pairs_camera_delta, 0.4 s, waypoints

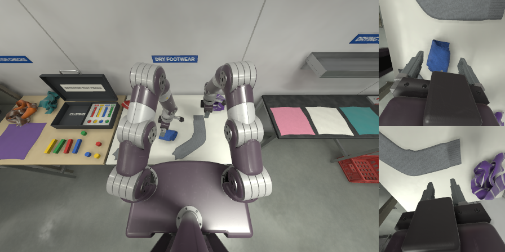R 113 -84 845, 0 49 87, 4 -87 49, 42. L -168 19 835, -30 51 81, 12 -82 56, 88. Base. Head 0 60. Camera 1690, 0 -50 -87

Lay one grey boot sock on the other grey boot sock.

R: position x=+0 y=+0 z=+0 rotation rx=+0.0 ry=+0.1 rz=+0.0 | L: position x=-5 y=+8 z=-3 rotation rx=+4.0 ry=+3.0 rz=-2.3 | base forward=+0 left=+0 turn_left=+0.0
